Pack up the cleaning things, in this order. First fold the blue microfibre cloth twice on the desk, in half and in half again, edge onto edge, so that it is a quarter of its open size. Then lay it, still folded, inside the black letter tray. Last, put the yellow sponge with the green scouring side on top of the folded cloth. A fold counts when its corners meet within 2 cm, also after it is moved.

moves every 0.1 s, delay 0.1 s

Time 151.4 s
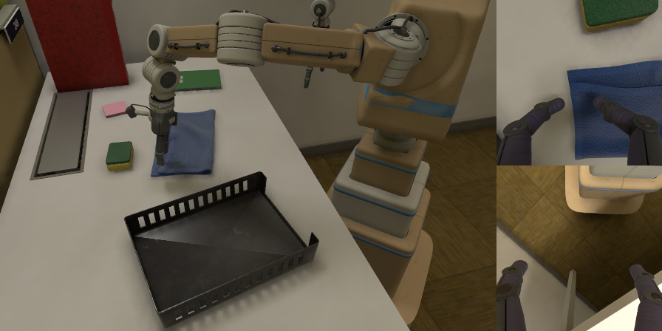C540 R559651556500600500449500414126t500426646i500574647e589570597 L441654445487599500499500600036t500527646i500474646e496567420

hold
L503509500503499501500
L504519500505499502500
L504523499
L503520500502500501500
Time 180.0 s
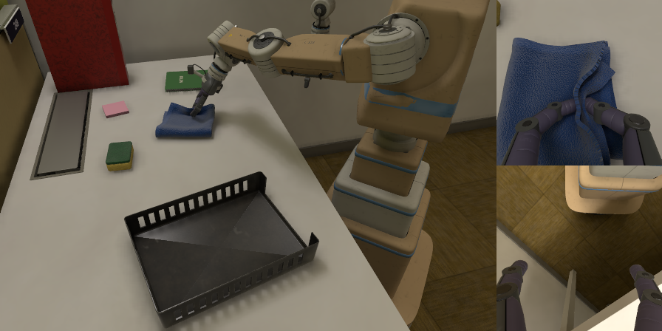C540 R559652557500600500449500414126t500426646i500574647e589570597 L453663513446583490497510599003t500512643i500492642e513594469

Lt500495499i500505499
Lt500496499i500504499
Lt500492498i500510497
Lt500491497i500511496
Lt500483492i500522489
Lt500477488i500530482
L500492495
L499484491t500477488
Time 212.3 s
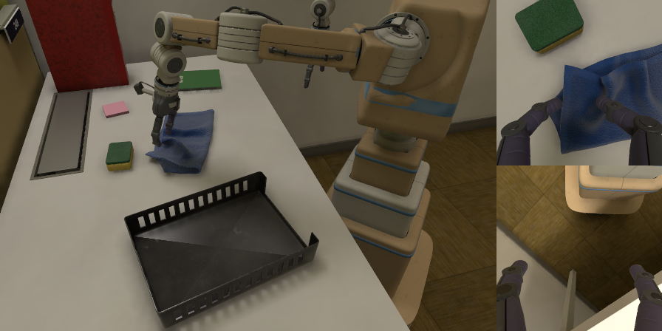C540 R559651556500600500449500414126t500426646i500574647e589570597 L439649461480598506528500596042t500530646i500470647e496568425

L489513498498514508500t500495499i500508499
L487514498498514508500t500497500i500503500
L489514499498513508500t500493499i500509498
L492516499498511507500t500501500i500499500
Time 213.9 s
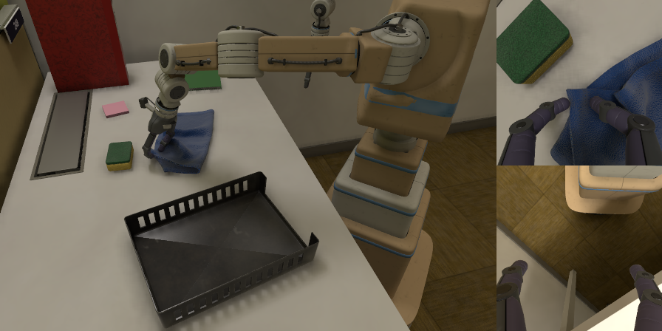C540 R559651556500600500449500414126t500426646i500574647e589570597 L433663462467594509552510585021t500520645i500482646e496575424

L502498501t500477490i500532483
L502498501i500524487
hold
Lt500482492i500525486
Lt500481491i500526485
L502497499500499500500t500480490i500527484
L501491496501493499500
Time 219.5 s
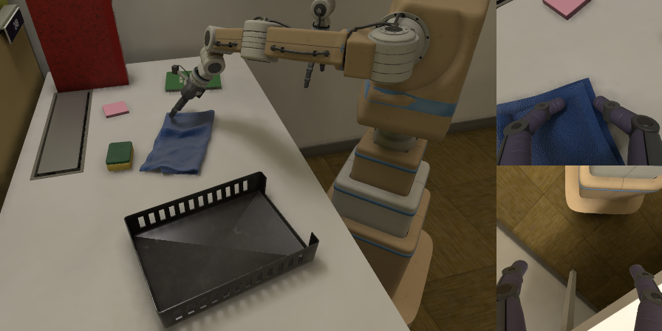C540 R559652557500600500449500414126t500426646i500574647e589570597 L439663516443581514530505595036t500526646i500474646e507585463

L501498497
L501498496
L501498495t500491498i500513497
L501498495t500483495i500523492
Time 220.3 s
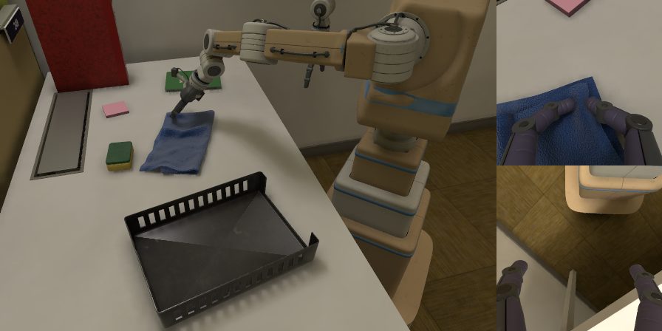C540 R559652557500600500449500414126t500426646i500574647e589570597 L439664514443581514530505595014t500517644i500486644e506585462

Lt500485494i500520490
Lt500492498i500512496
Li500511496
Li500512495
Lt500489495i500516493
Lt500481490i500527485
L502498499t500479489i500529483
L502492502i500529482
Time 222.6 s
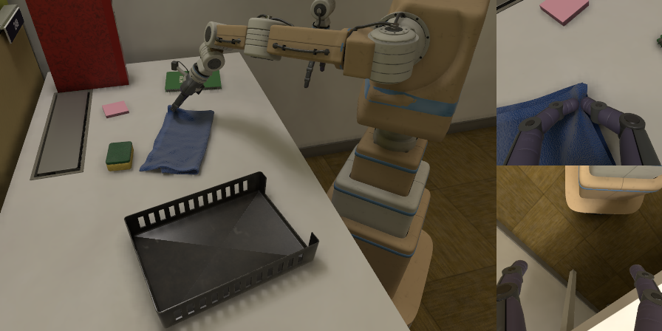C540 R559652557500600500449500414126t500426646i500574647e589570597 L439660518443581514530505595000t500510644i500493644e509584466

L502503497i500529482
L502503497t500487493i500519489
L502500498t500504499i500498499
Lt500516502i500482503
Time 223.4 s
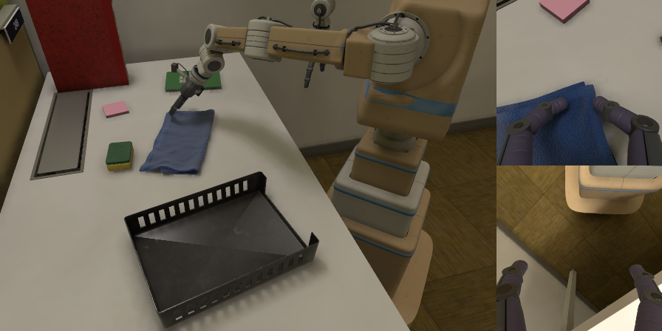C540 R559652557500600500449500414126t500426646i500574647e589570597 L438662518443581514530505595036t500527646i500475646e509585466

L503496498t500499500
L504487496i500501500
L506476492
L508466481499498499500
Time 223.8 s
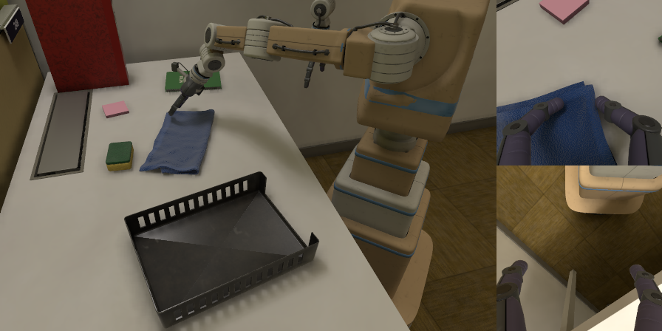C540 R559652557500600500449500414126t500426646i500574647e589570597 L439660518443581514530505595039t500528646i500472647e508584465

L511465470499497498500t500501500i500499500
L512475457499496497500
L513489448499495496500t500502500i500498500
L512496443499494495500
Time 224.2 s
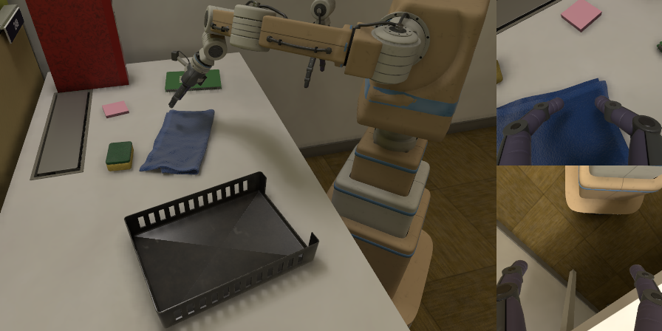C540 R559652557500600500449500414126t500426646i500574647e589570597 L442648507444582511527505596039t500528646i500472647e501572451

L512498444499494495500t500502500i500498500
L512498443499494495500t500501500
L512498443499494495500t500502500i500498500
L512499442499493495500t500501500
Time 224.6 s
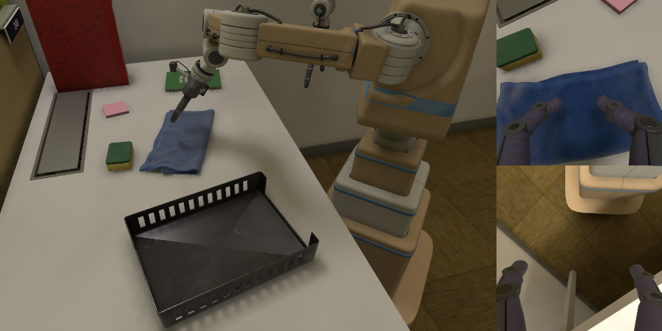C540 R559652556500600500449500414126t500426646i500574647e589570597 L447647484448585507520504598043t500530646i500471647e496569431

L512501444499494495500t500502500i500498500
L510504445498494496500t500501500
L508508448498494496500t500501500
L506510456499495496500
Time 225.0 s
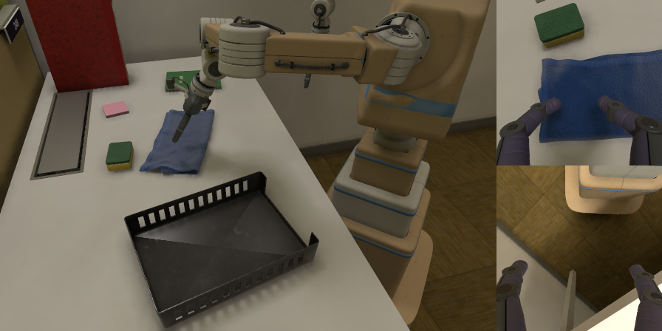C540 R559651556500600500449500414126t500426646i500574647e589570597 L451648461452588502512504599046t500532646i500469647e497569411

L504509467499496497500
L503505483
L502500495
hold
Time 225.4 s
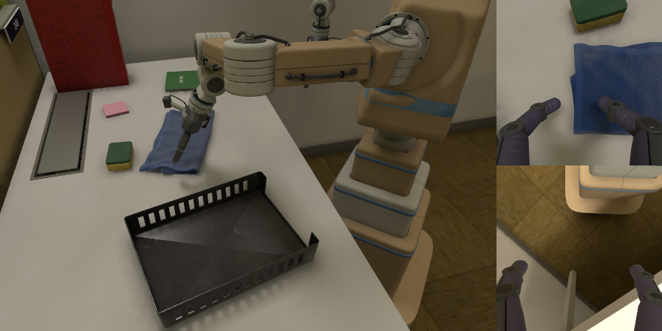C540 R559651556500600500449500414126t500426646i500574647e589570597 L452652446456590498506505600047t500532646i500468647e499571401

hold
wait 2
L501498502
L500498503
hold
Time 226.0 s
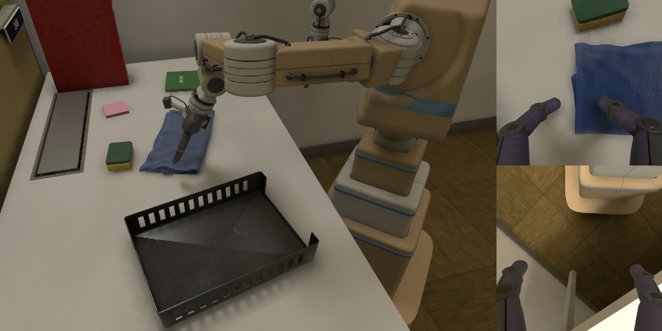C540 R559651556500600500449500414126t500426646i500574647e589570597 L452652446456590498506506600047t500532646i500468647e499571401

hold
hold
L502507503501500500500
L502516505502500500500
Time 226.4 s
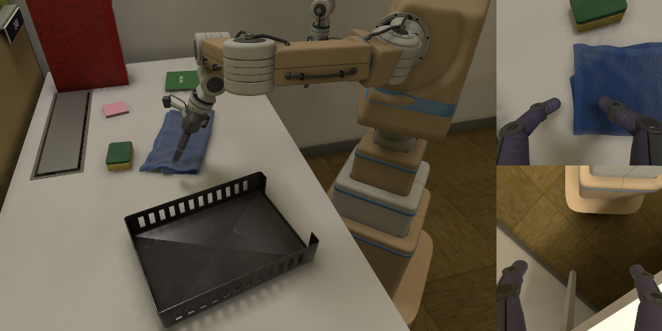C540 R559651556500600500449500414126t500426646i500574647e589570597 L452652447456590498506506600047t500532646i500468647e499571402

L502521504502501500500
L501522503502501500500
L502520502
L502517501
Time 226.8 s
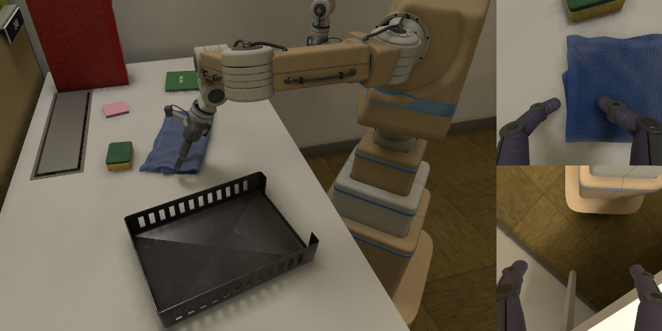C540 R559651556500600500449500414126t500426646i500574647e589570597 L452661449456590500507503600047t500532646i500468647e499575402

L502509500
L502502500
L502502501500500500500
L502501502i500501500
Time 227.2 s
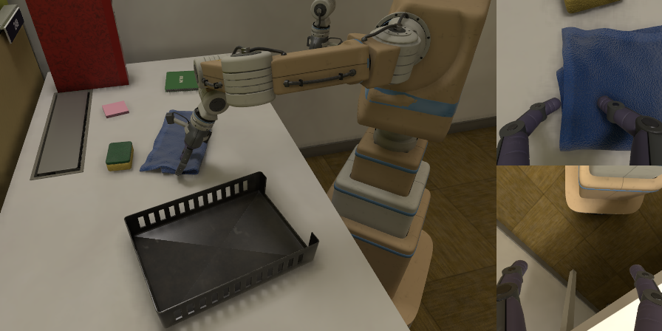C540 R559651556500600500449500414126t500426646i500574647e589570597 L452665449456590501507502600046t500531646i500468647e499578403

L502501503t500492499i500514497
L502501504t500483495i500528491
L502501504t500474491i500539483
L502500503t500476491i500532485
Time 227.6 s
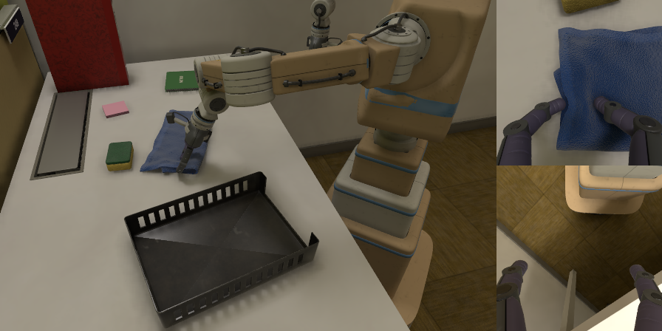C540 R559652556500600500449500414126t500426646i500574647e589570597 L452665451456590502507501600026t500523644i500480644e499578403

L502499503t500483494i500519492
L502498503t500485495
L502499504t500484494i500520491
L501499504t500485494i500519491
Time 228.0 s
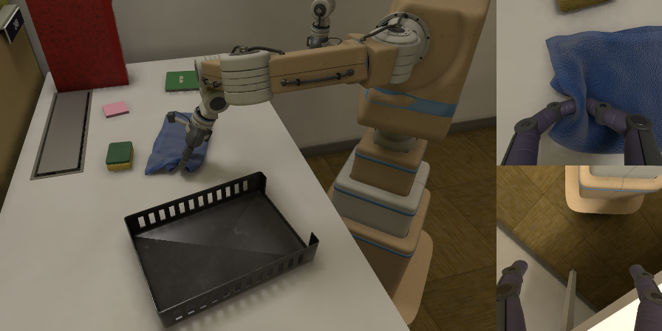C540 R559651556500600500449500414126t500426646i500574647e589570597 L452665452456590501507502600005t500513642i500492641e498578405

Lt500488496i500516494
Lt500491498i500511497
Lt500490496i500514495
Lt500482491i500525487
Lt500480490i500527486
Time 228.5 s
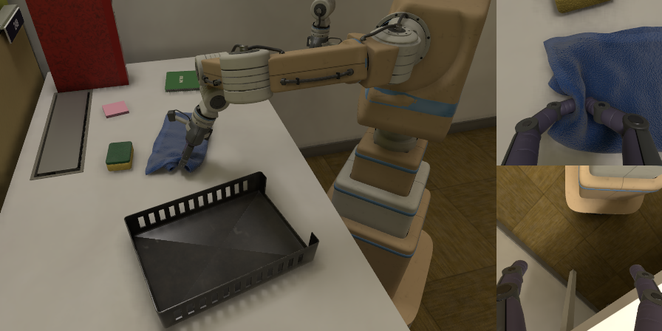C540 R559651556500600500449500414126t500426646i500574647e589570597 L452665453456590501507502600004t500513644i500491642e498578406

Lt500479490i500527485
L502498501t500479489i500528484
L501491503
L501481507t500479489
L501468513e497481512
L501460519e497478517
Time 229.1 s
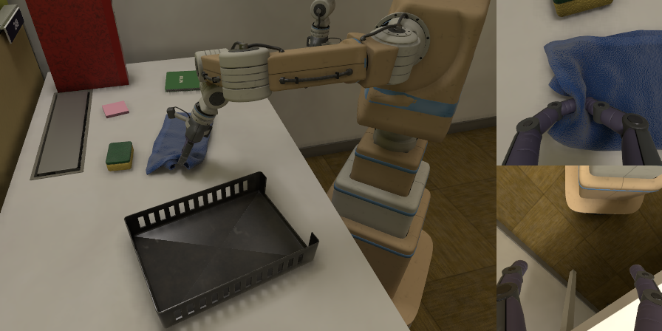C540 R559652556500600500449500414126t500426646i500574647e589570597 L452662454456590501507502600004t500512644i500492642e498576407

L501461526500499500500e496480525
L501466534500498500500e496479536
L501477542500498500500e497481546
L501486546501498500500e500483550
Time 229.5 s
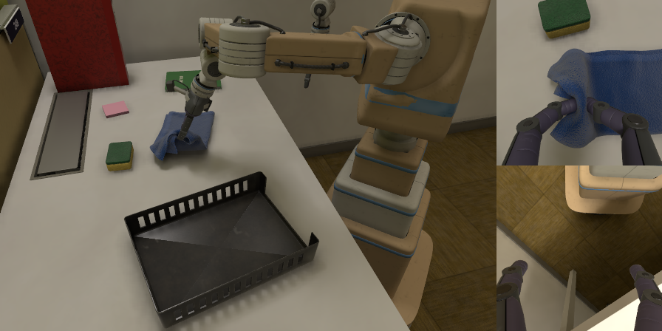C540 R559651556500600500449500414126t500426646i500574647e589570597 L452648464456590501506502600004t500512644i500492643e497567416

L502495547501497500500e502493552
L502499544501497500500e504500549
L502502537501498500500
L502504527501499500500
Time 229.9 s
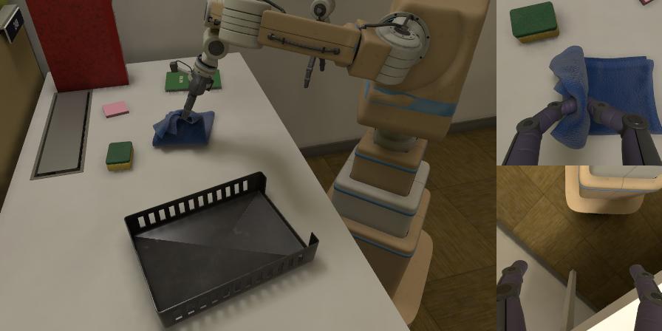C540 R559651556500600500449500414126t500426646i500574647e589570596 L452645483456590500502501600004t500512644i500492643e498563436

L502502514501499501500
hold
L501498499
hold
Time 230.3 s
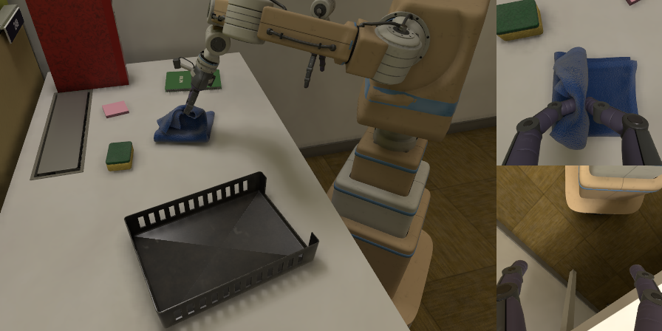C540 R559652556500600500449500414126t500426646i500574647e589570597 L453646491456590501501500600004t500512644i500492643e499564443

hold
hold
hold
hold
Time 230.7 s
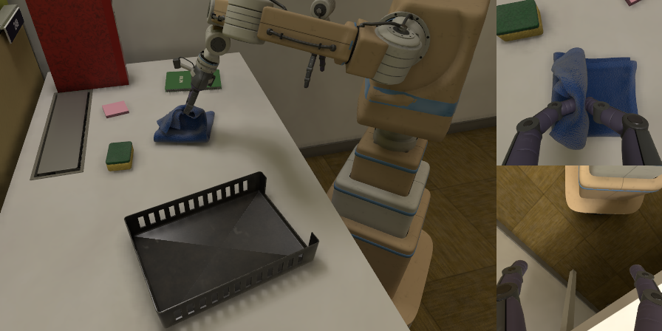C540 R559651556500600500449500414126t500426646i500574647e589570597 L453646491456590501501500600004t500512644i500492643e499564443

hold
hold
hold
hold
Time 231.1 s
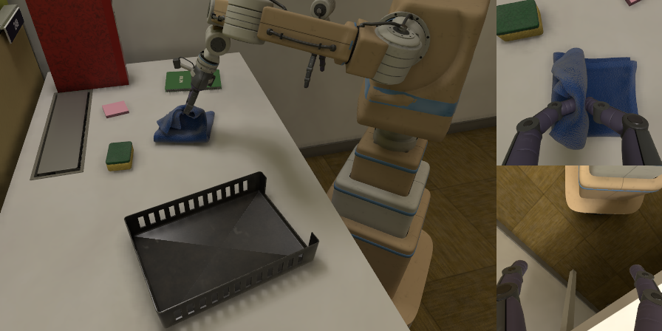C540 R559651556500600500449500414126t500426646i500574647e589570597 L453646491456590501501500600004t500512644i500492643e499564443

hold
hold
hold
L501504507
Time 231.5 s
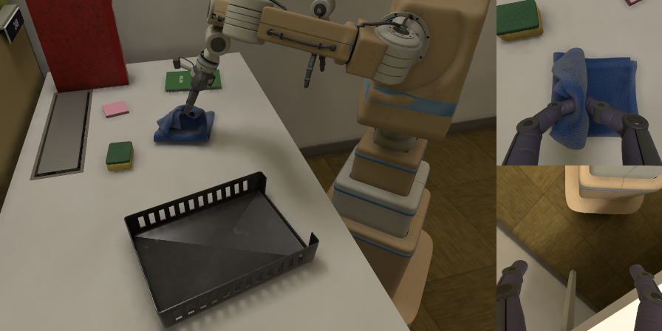C540 R559651556500600500449500414126t500426646i500574647e589570597 L453646491456590501501500600004t500512644i500492643e499564443

L500510514
L501517517
L501521515
L502521512
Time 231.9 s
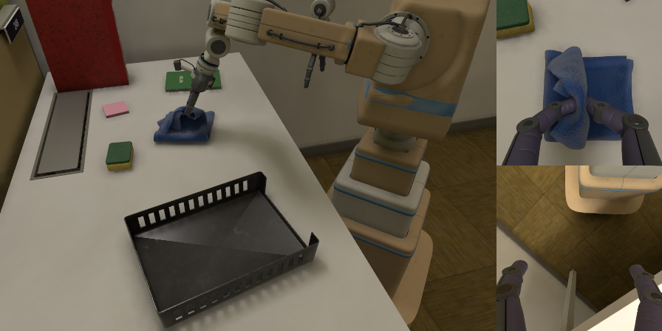C540 R559652556500600500449500414126t500426646i500574647e589570597 L452650495456590500501500600004t500512644i500492643e500568448

L502518510501500500500
L501510506
hold
hold
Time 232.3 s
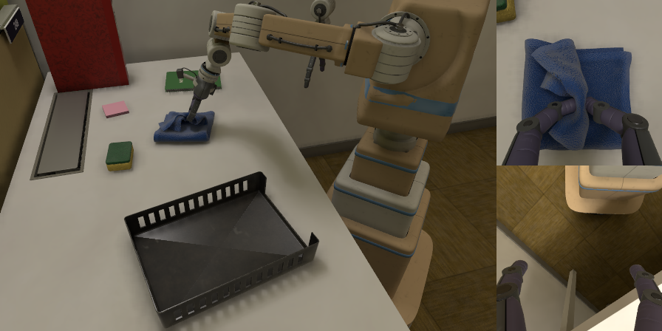C540 R559652556500600500449500414126t500426646i500574647e589570597 L453658500456590501501499600004t500512644i500492643e502573454

hold
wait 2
L502499498
L502499497
hold
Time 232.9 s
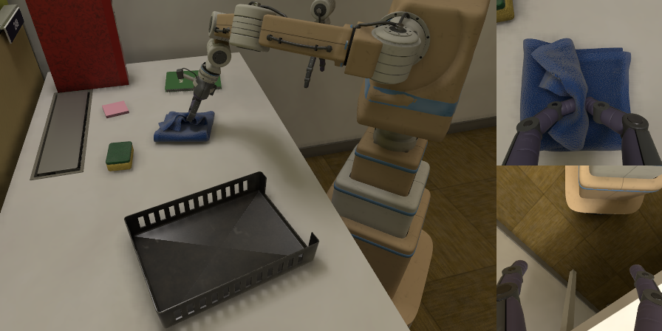C540 R559652557500600500449500414126t500426646i500574647e589570597 L453658500456590501501499600004t500512644i500492643e502573453

L501498499
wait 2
Lt500485493i500520490
Lt500500499i500501500
Lt500512502i500485504
Lt500514502i500482504
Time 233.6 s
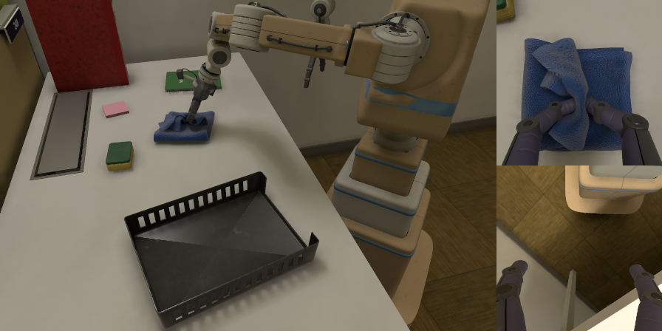C540 R559652556500600500449500414126t500426646i500574647e589570597 L453658499456590501501499600005t500514644i500491643e501573453

Lt500513501i500481503
Lt500506500i500491501
Lt500501500i500497500
L501498500i500501500
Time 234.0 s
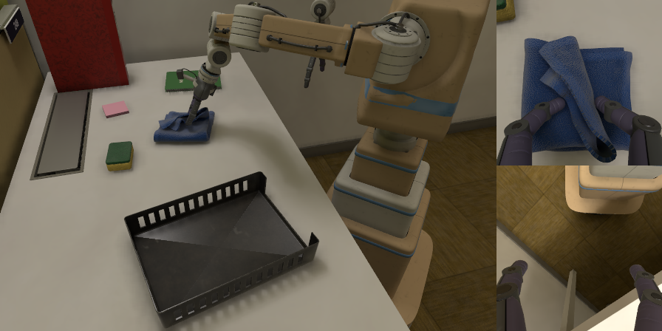C540 R559652556500600500449500414126t500426646i500574647e589570597 L453658499456590501501499600039t500528646i500473647e501573453

L498499507503502502500t500495499i500508498
L494500516507504503500t500490498i500516496
L489500523509506504500t500489497i500516495
L486498526511507505500t500494499i500509498
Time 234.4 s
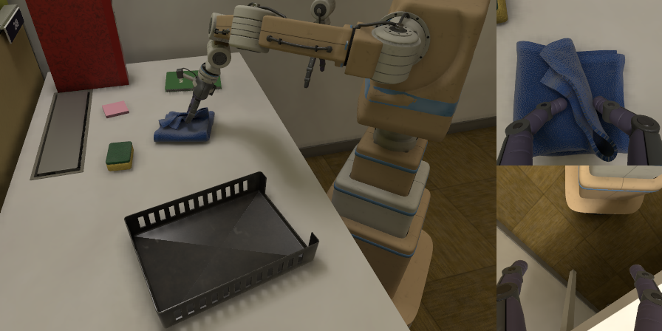C540 R559652556500600500449500414126t500426646i500574647e589570597 L451658503455589506503495600027t500523645i500480645e501574453

L484497528512508506500i500502500
L483497529512507506500t500501501i500498502
L482496530512507506500t500509502i500486504
L483493530512508506500t500508502i500487503
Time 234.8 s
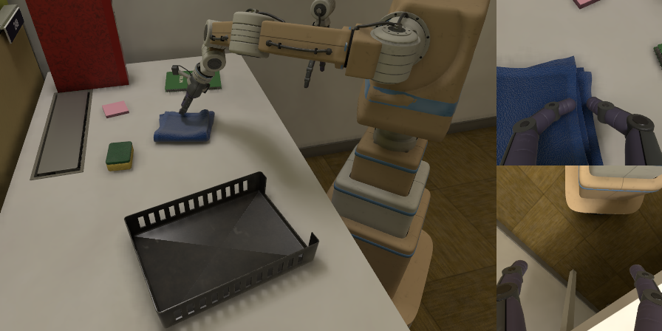C540 R559651556500600500449500414126t500426646i500574647e589570597 L444658517450583526515479597014t500518644i500487644e502578453

L488483521507506501500t500508501i500488502
L496471509501504496500
L506466494495502491500t500504500i500495500
L515471480491500488500t500504500i500496500
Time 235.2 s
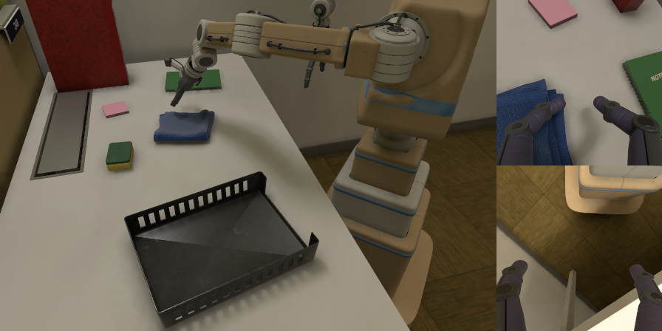C540 R559652556500600500449500414126t500426646i500574647e589570597 L439652524452580535522472593036t500527646i500474647e503577456

L517481474491499488500
L516489474492500490500
L511495482495500494500
L506498491
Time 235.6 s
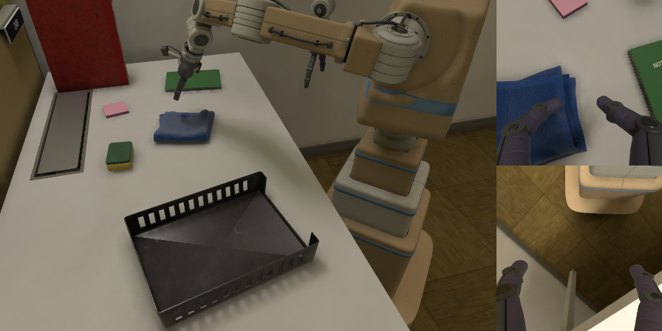C540 R559652556500600500449500414126t500426646i500574647e589570597 L445644516465590526518479596043t500531646i500471647e503569455

hold
hold
L499507497495502505500i500499500
L495516495490504510500t500501500i500498500
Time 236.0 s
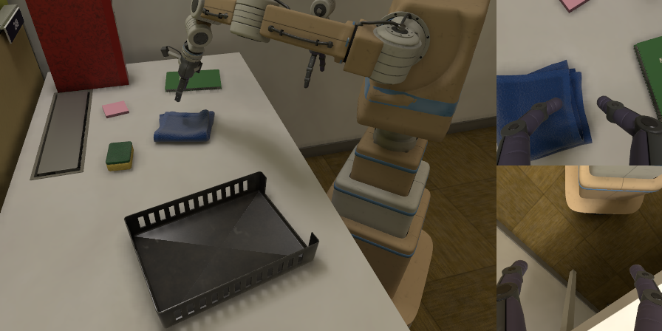C540 R559652557500600500449500414126t500426646i500574647e589570597 L446644514467591524518481597043t500531646i500470647e503568455

L494521494488505513500
L494520493488504513500t500502500i500498500
L494521494488504512500
L495521495490503510500
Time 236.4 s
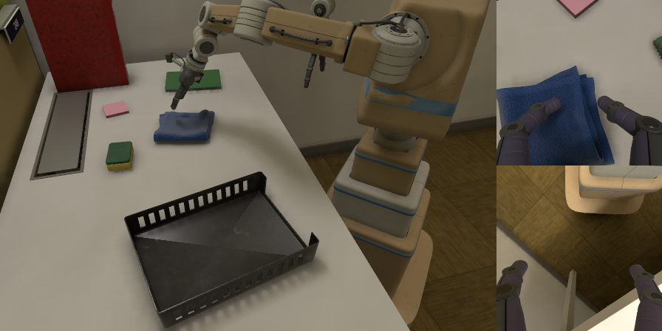C540 R559652557500600500449500414126t500426646i500574647e589570597 L442652511453587513525499597046t500532646i500469647e505572460

L498521496494502507500
L500519497
L501512498
hold
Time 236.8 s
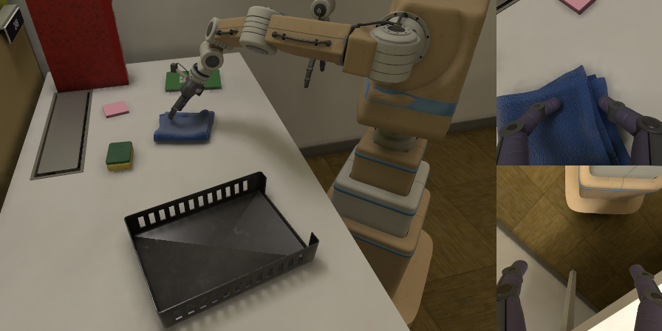C540 R559652557500600500449500414126t500426646i500574647e589570597 L440661510445583506528511595048t500533646i500468647e508579465

L501498497
L501498496t500496500i500503500
L501498495t500490498i500515497
L501498495t500480494i500530490
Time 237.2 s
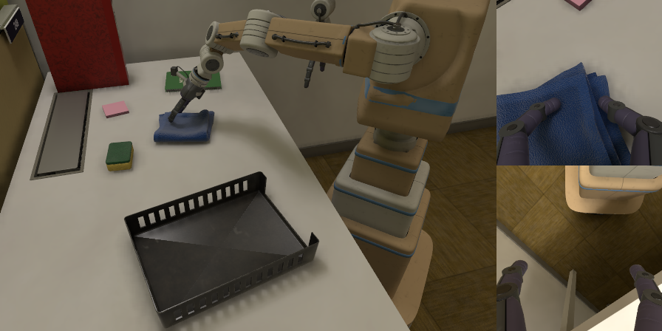C540 R559651557500600500449500414126t500426646i500574647e589570597 L440662510445583507528511595047t500532646i500469647e508580465

L501498495t500473490i500539483
L501498495t500476491i500532485
L501498495t500486496i500516494
L501499495t500489497i500514495
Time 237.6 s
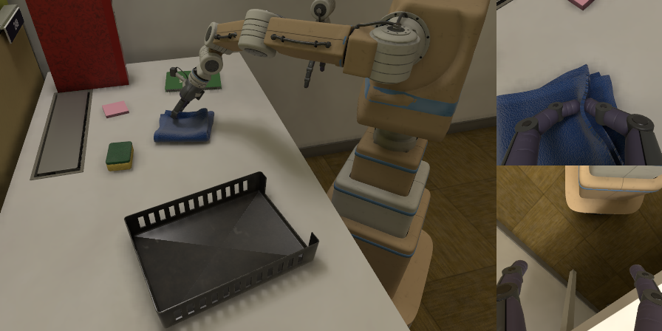C540 R559652557500600500449500414126t500426646i500574647e589570597 L440662508445583507528511596001t500512641i500494639e507580463

L500499495t500490497i500513495
L500498495t500492498i500509497
L501498496t500495500i500504500
Lt500497500i500501501
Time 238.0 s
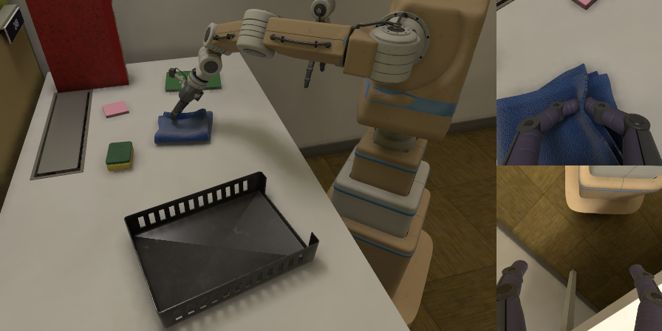C540 R559652557500600500449500414126t500426646i500574647e589570597 L439662507445583507528511596001t500512643i500494641e506579461

Lt500499500i500499501
Li500499501
Lt500499500i500498502
Lt500499502i500498504
Li500499503
Lt500497501i500501502
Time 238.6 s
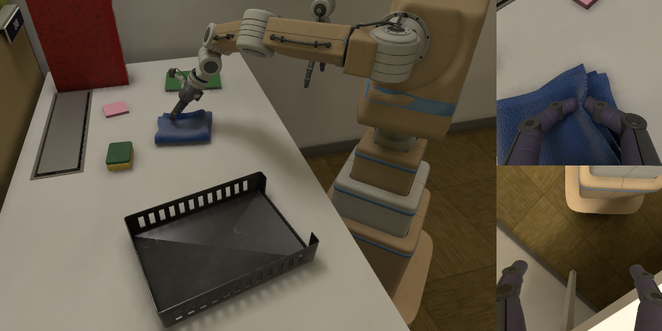C540 R559652557500600500449500414126t500426646i500574647e589570597 L439662507445583507528511596004t500512646i500491646e505579461

Lt500495500i500504500
Lt500494500i500505500
Lt500494500i500505500
Lt500497499i500507499
Lt500487494i500517492
Lt500477488i500531482
Lt500469481i500540471
